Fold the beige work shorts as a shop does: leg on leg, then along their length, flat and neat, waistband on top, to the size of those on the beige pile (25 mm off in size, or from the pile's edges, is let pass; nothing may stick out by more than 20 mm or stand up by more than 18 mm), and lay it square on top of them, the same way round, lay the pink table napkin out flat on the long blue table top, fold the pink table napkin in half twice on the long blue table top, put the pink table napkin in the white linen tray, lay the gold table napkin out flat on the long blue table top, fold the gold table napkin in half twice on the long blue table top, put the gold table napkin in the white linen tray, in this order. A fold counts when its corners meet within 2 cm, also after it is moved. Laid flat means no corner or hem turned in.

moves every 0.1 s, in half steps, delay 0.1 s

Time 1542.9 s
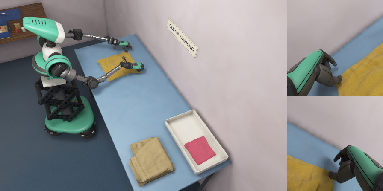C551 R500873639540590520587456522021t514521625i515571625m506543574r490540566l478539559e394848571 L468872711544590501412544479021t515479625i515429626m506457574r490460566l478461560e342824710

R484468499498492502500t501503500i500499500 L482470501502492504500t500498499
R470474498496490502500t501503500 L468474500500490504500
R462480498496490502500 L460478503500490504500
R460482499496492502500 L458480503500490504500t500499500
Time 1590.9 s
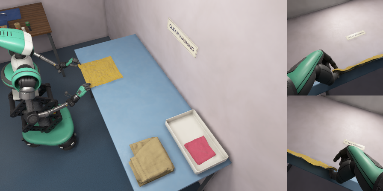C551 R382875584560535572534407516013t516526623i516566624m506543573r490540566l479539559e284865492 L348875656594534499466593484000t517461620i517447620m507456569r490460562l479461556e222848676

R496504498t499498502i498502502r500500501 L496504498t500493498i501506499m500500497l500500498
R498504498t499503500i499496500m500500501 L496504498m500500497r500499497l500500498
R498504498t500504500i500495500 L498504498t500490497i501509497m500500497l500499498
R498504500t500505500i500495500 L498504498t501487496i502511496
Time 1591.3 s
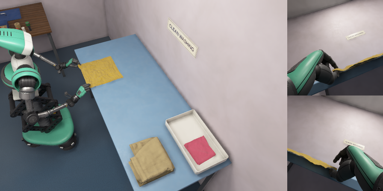C551 R381876584560535572534407516012t515527624i515565625m506544574r490540566l479539560e284865492 L347876655594534499466593484000t517461621i517446622m507456566r490460559l479461553e222848676

R496504500i500495500 L498504498t501483494i502515494m500499498r499499499l500499499
R496504498t500504500i501495500 L496506498t501484494i502514494l500499499
R498504498t500504500 Lr500499499
Rt500504500i500498500 L498502500r500499499l500499499
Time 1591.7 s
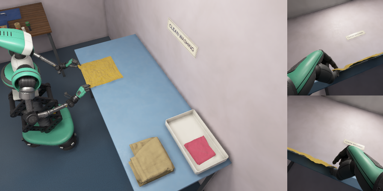C551 R380877584560535572534407516005t515532624i516560626m506544574r490540566l479539560e283864492 L347877655594534499467593484000t516460622i517447623m507456563r490459557l479460552e222848676

R500500500t500504499i500495499m500500499r500500499 Lt501485495i502513495
Rt501509497i502489496m500500497r500500497l500500498 Lt502483493i503516493r500498499
Rt500503500i501496500m500499500r500499500l500499500 Lt503479491i504520491
Ri500499501m500500501r500500501 Lt503477489i504522489
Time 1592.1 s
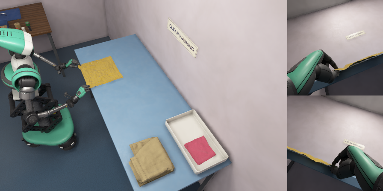C551 R380877584560535572534407516000t516538623i517553624m506544573r490540565l479539559e283864492 L347877655594534499467593484000t515460623i517447623m507455563r490458556l478458551e222848676

Rt500505498i500495498m500500501r500500501l500500501 Lt503476489
Rt502520492i504480491m500500498r500501498l501501498 Lt503475488i505524488
Rt504532484i507469482m500500497r500500497 Lt502474488i504525487
Rt504533484i507468482m500500497r500500497l501501497 Lt503473487
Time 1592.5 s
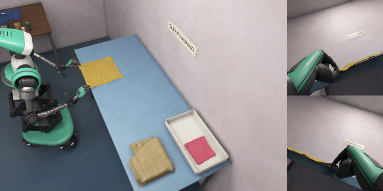C551 R380877584560535572534407516000t516539623i517552625m506543573r490540565l479539559e283864492 L347877655594534499466593484000t516460623i517447624m507455563r490457556l478458551e222848676

Rm500500497r500500497l501500497 Lt503472486i505526486
Rm500500497r500500497 Lt504471486i505527485
Rt504532483i507468481m500500497r500500497l500500498 Lt504471485
Rm500500497r500500497l500500498 Lt504470485i506528484
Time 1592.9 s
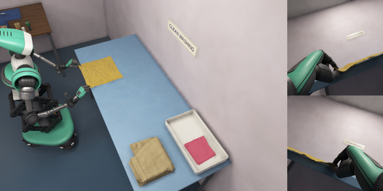C551 R380877584560535572534407516000t516540624i517552625m506543569r490540561l479540555e283864492 L347877655594534499467593484000t515460623i517447624m507455563r490457556l478458551e222848676

Rm500500497l500500498 Lt504469484i506529484
Rm500500497r500501497l500501498
Rm500500497l500501498
Rm500501498 L500500498t504468483
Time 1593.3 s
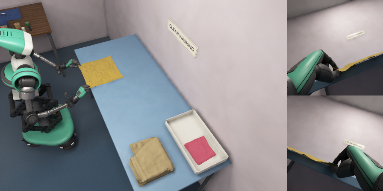C551 R380877584560535572534407516000t516540624i517552625m506544566r490540558l479540553e283864492 L347877655594534499467593484000t515461623i517448624m507455563r490457556l478458551e222848676

Rm500501498r499501499l500501499
Rm500501499
Rr500502499
R500496500500500504500 L500496502498500504500
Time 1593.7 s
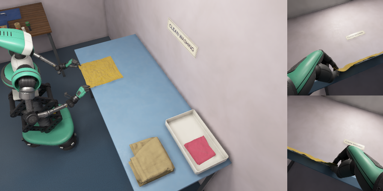C551 R380877584560535572534407516000t516540624i517552625m506545563r490542556l478541551e283864492 L347877655594534499467593484000t515461624i517448624m507455563r490457556l478458551e222848676

R500490500497500508500r500501499 L502490502497500508500
R502480500495498514500 L504480502495500514500
R504474502493498518500 L504474504491500521500
R508468503489500523500 L508468503489500523500
